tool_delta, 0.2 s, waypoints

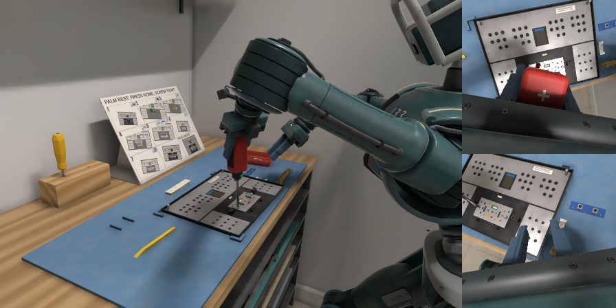R 151 336 982, -65 75 -5, -8 0 100, 34. L 25 278 813, -18 93 33, 80 -5 60, 42. Base. Camera 458, 2 33 94, 100 -5 0

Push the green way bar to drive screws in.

R500500500 L500500503502501500490
